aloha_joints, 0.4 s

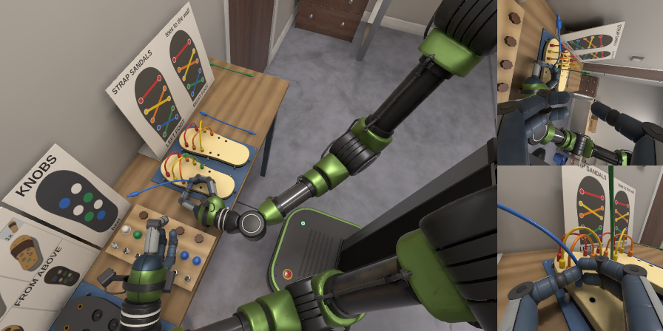R joints -55 16 64 91 48 0, 574 100 876, 84 -54 -1, -53 -83 18, 0, tips 0 -7 129, 12 5 131, -12 9 131. L joints 38 11 101 117 -100 117, 500 274 1064, 30 -89 -34, 10 -33 94, 27, tips 0 23 129, 12 -22 131, -12 -21 131. Torso joints 597. Base. Camera 304 363 1586, 16 -46 -87, -93 -37 3
[0.671, 0.194, 1.767, 2.034, -1.740, 2.049, 0.21, 0.000, 0.023, 0.129, 0.012, -0.022, 0.131, -0.012, -0.021, 0.131, -0.960, 0.272, 1.125, 1.582, 0.833, -0.006, 0.00, 0.000, -0.007, 0.129, 0.012, 0.005, 0.131, -0.012, 0.009, 0.131, 0.597, 0.000, 0.000, 0.000]

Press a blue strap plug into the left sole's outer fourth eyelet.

[0.671, 0.195, 1.767, 2.033, -1.739, 2.050, 0.21, 0.000, 0.023, 0.129, 0.012, -0.022, 0.130, -0.012, -0.022, 0.131, -0.958, 0.274, 1.106, 1.573, 0.831, 0.012, 0.00, 0.000, -0.001, 0.126, 0.012, 0.000, 0.128, -0.012, 0.004, 0.128, 0.596, 0.000, 0.000, 0.000]
